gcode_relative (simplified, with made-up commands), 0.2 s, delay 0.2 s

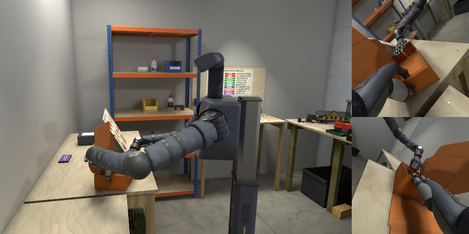R 509 -172 8, 5 54 -84, 21 81 54, 28, tips 51 106 74, 27 143 97, 4 153 102, -17 145 98, -39 123 85. L 538 75 53, 1 -16 -99, 3 99 -16, 3, tips 16 -37 123, 21 -55 124, 9 -55 123, -10 -43 55, -22 -42 51. Base. Camera 144 1227 607, 7 -98 -20, -100 -7 1

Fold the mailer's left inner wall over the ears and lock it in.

T1 G91 G1 X0.0 Y0.0 Z0.0 A0.0 B0.0 C0.0 S29.6
T2 G91 G1 X0.4 Y-0.8 Z-3.2 A7.1 B-0.4 C0.0 S0.0
T2 M100 (thumb) 0.9 -0.8 -0.6
